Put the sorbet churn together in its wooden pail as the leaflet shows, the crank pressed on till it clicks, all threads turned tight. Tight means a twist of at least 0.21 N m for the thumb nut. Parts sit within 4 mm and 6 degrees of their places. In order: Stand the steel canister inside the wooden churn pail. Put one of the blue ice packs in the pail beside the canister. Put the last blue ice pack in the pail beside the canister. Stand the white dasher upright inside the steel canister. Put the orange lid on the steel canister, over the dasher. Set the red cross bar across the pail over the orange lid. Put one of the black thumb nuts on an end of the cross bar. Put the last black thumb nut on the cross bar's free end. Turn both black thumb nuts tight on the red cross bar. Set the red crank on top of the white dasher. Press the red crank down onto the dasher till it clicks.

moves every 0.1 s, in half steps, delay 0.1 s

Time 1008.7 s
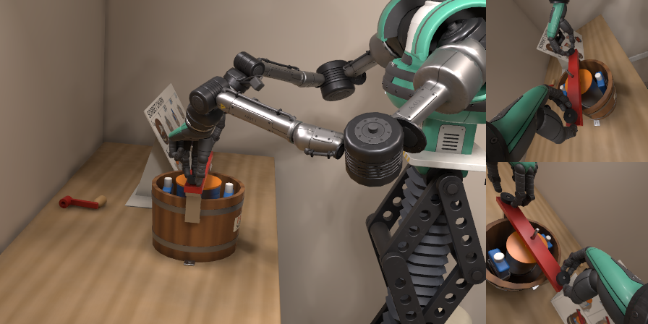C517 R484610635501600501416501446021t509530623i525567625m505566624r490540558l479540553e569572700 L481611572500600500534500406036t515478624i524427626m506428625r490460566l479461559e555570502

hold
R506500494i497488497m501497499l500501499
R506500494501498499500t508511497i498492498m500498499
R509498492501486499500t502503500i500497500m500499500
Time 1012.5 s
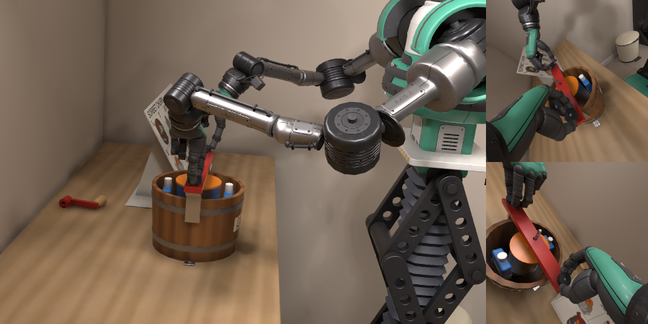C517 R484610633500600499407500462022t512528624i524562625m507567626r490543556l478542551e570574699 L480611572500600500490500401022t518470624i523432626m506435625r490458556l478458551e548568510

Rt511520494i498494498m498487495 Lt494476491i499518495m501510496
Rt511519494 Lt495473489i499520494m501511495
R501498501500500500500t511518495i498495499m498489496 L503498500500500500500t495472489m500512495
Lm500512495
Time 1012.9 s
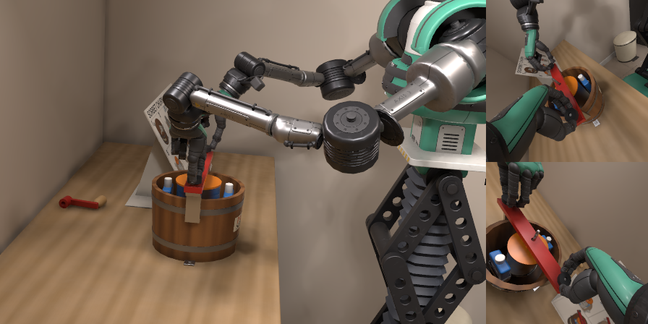C517 R484610633500600499407500464022t512528624i524562625m507567626r490543556l478542551e570574698 L480611572499600500489500401021t517470624i524432626m506435625r490457556l478458551e548567510

Rt511518495 L503498500
Ri499495498
R501498501500500500500 L501498501500500500500
hold
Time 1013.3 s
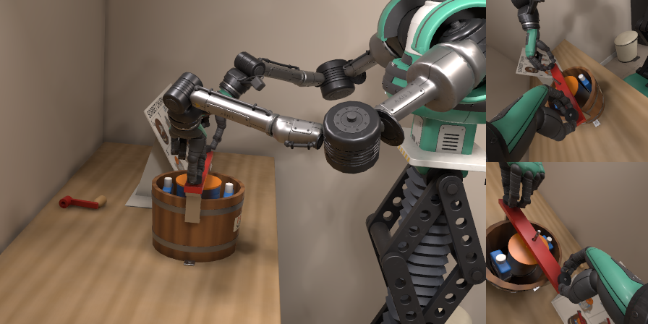C517 R484610633500600499407500463022t514528624i524562625m506567626r490543556l478542551e570574698 L480611572500600500490500400021t517471624i525432626m506436625r490457556l478458551e548568510

L503498500t494471488m500510495
hold
R501498501500500500500 L501498501500500500500
hold
hold
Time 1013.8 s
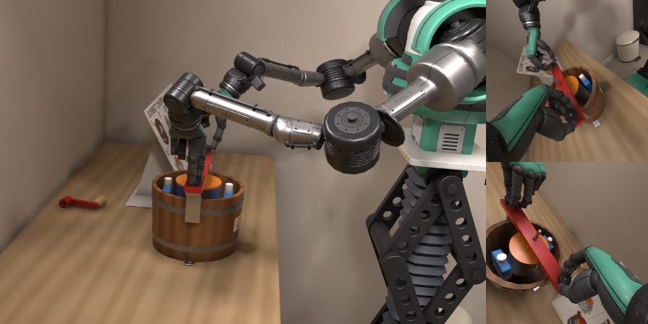C517 R484610633500600499408500462022t515528624i524563625m506567626r490543556l478542551e570574699 L480611572500600501492501400021t516470624i525433626m506436624r490457556l478458551e548568510

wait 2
R500498503500504500500t505509498i499497499m500494498 L504498499500506500500t497485495i498510497m500505498
R498498507501508499500t499500500i500499500m500499500 L507498499499508499500t501500500i500501500m500501500
Rt500499500i500501500m500501500 Lt500501500i500499500m500499500
R498496507t500499500i500502500m500501500 L507496499t500502500i501499500m500499500
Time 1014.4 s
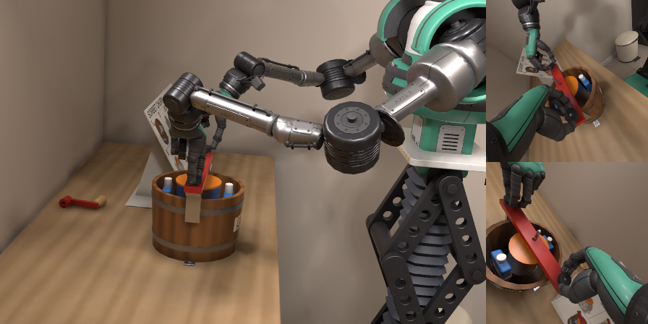C517 R484610633501600499407500464025t514526624i525564625m506568626r490543556l478542551e570574698 L480611572500600500489500401024t516472624i525431626m506435625r490457556l478458551e548567511

R501478504t500499500i499502500m500502500 L507478499500504500500t499501500i500498500m500498500
R501458504t500498500i499502500m500503500 L506458500t500502500i500498500m500498500
R501440501t500492500i499509500m500507500r500500503l501498502 L503438500t499508500i499493499m501492499r500502503l501502502
R501438499t500488500i500514500m500511499r500499504l501498503 L501438499t499513500i499489499m501487500r500501503l500501503
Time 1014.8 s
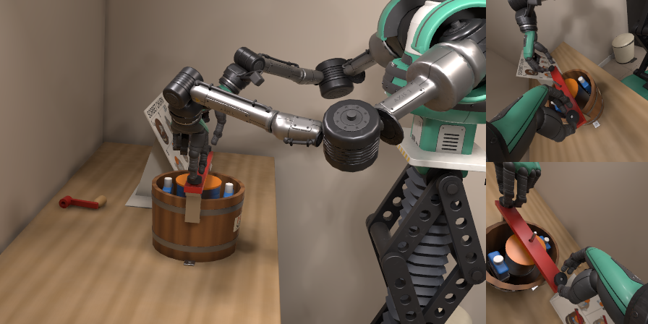C517 R484606634500600500406500465028t515525624i524566625m506570626r490543556l478542551e569573699 L481607572500600500487500401027t516473624i525429626m506433625r490457556l478458551e547566510

R500458497m500508499r501497504l501498506 L500458497i499492499r500502506l501502506
R500482497r500499505 L499484499i500496500r500501503l500501504
Rr500499505l500499503
Rr500500504l500500502 Lr500500502l500500502
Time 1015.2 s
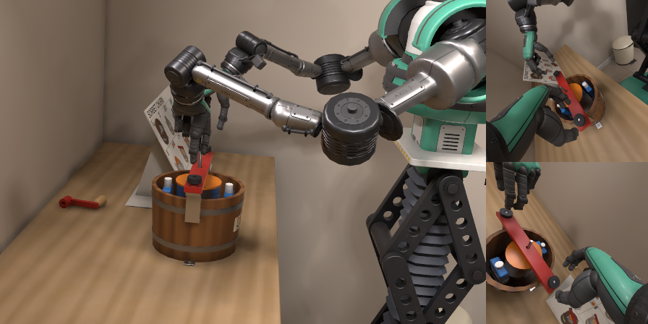C517 R484597634501600500406500465052t514513624i524580625m506580625r490540562l479539557e567571699 L481599572500600500487500401051t515486624i524419625m507420625r490459561l478460556e546564509

Rl500500502
Rr500500502 Lr500500502
R500500500r500500501 Lr500500502l500500501
L503498500r500500502
Ll501500501
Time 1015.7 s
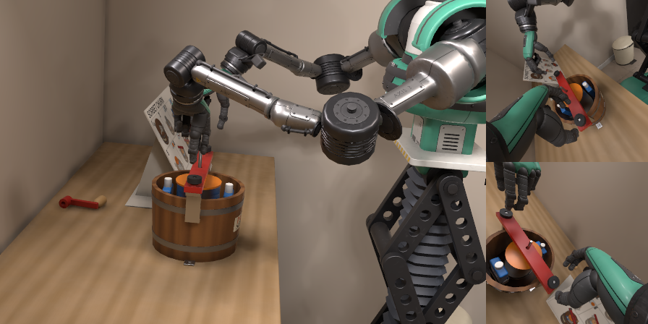C517 R484597634501600500406500465052t514513624i524580625m506580625r490540566l479539559e567571699 L481599572500600500487500401052t515486624i524419625m507420625r490459564l478460558e546564509

Lr500501501
Lr500501501
Ll500501501
hold
R500492500t501495500i500506500m500506500
R500478500
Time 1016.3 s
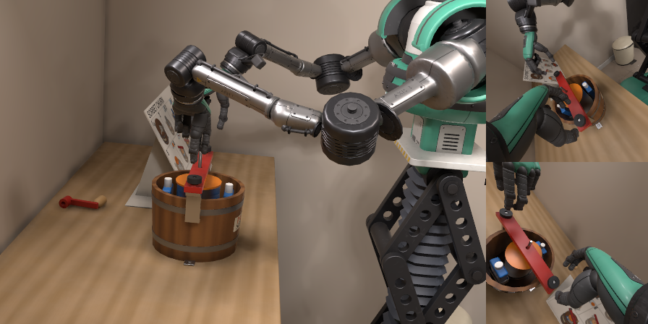C517 R484597634501600500406500465055t515512624i524581625m506582625r490540566l479539559e567571699 L481599572500600500487500401052t515486624i524419625m507420625r490460566l479461560e546564509

R500466500t500495500
R501462501
R500470500t500499500
R500484500
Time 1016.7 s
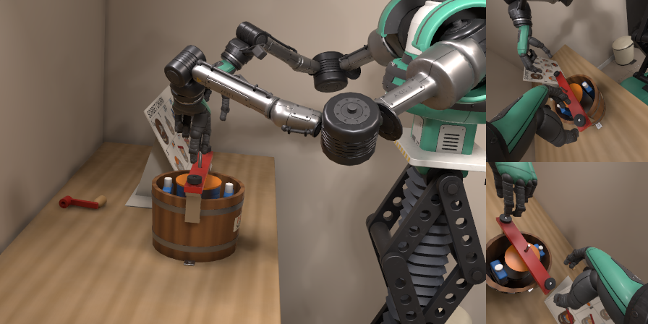C517 R484590634500600500406500465064t515507625i524586625m506586625r490540566l479539559e565569699 L481599572500600500487500401052t515486624i524419625m507420625r490460566l479461560e546564509

hold
hold
hold
B500499505
B499499513
